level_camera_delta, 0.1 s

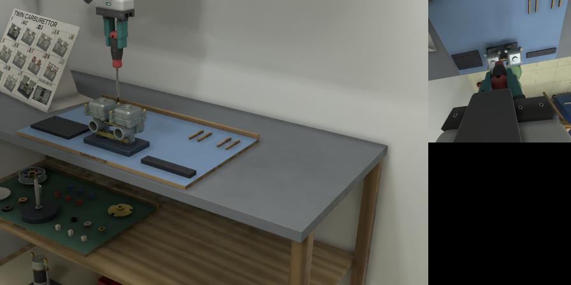R -257 402 1620, 0 100 0, 84 0 -55, 31. Base. Camera 705, 1 39 92, 100 -2 0

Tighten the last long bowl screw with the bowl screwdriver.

R500499501500441500490 B500500500
